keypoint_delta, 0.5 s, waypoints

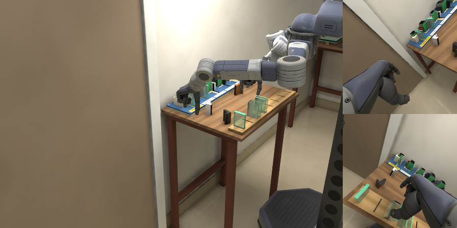R 343 724 1591, -9 99 -13, -79 1 62, 46, tips 15 5 124, 15 88 126, 7 43 74, -10 40 66, -21 39 59. L 57 700 1380, 0 100 0, 56 0 -83, 43, tips 15 -7 125, 15 -86 125, 6 -43 74, -10 -40 66, -21 -39 59. Base. Camera 880, -2 46 89, 100 3 0

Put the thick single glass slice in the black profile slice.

R444533406491499489488499500t500500500i500500500m500500500r500500500l500500500 L500500500502500496497500504t500500500i499499501m500500500r500500500l500500499 B500500500
